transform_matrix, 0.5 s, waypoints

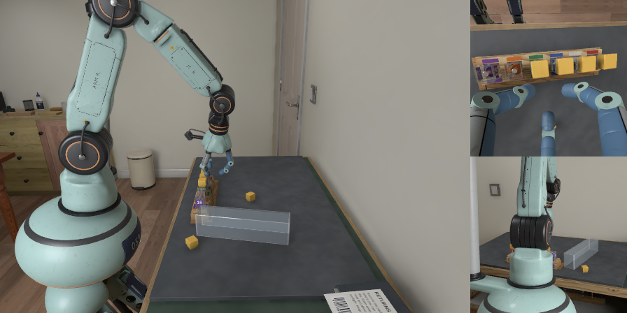R 304 141 138, -16 21 -96, 56 82 9, 40, tips 0 -28 147, 25 14 147, -24 14 147. Base. Camera 383 -762 529, -1 93 -36, 100 0 -2
matrix: -0.811 0.561 -0.164 0.304 0.526 0.823 0.214 0.141 0.255 0.088 -0.963 0.138; gripper: 0.040; thumb: 0.000 -0.028 0.147; index: 0.025 0.014 0.147; middle: -0.024 0.014 0.147
base: 0.000 0.000 0.000

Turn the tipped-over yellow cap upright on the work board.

matrix: -0.362 0.881 -0.305 0.350 0.799 0.462 0.384 0.143 0.480 -0.105 -0.871 0.133; gripper: 0.041; thumb: 0.000 -0.028 0.146; middle: -0.025 0.014 0.147
